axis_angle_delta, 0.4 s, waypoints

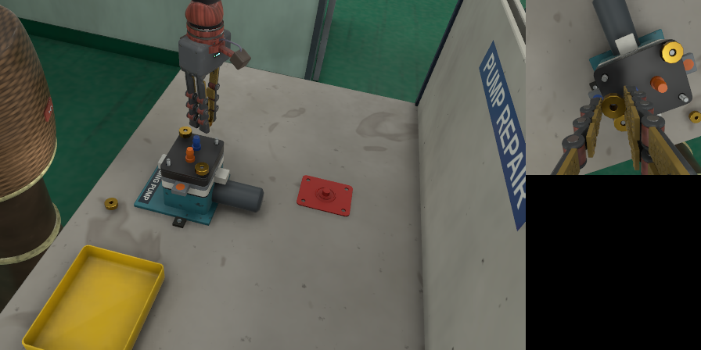R 554 -149 192, 0 0 -100, -66 -75 0, 25. Camera 525 -852 737, 16 69 -71, 99 -13 10

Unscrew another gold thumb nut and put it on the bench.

position: -9.9 2.8 -0.9; rotation: 0.01 0.01 -1.00 17.5; gripper: 1.4
